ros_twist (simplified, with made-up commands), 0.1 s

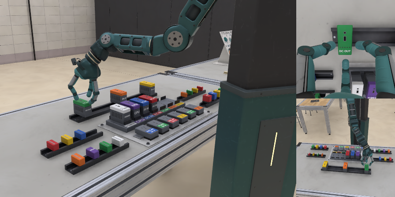R 391 427 896, 18 10 -98, 1 -99 -10, 51, tips 0 -34 152, 29 17 153, -29 17 153. Base. Camera -704 554 1245, 89 -32 -31, -33 -94 2

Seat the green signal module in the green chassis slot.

twist: {linear: {x: -0.010, y: 0.004, z: -0.074}, angular: {x: 0.00, y: 0.00, z: 0.00}}
gripper: {position: 0.050}
thumb: {thumb_x: 0.000, thumb_y: 0.011, thumb_z: 0.000}
index: {index_x: -0.015, index_y: -0.013, index_z: -0.001}
middle: {middle_x: 0.017, middle_y: -0.010, middle_z: 0.000}
cmd_vel: {linear: {x: 0.000, y: 0.000}, angular: {z: 0.00}}
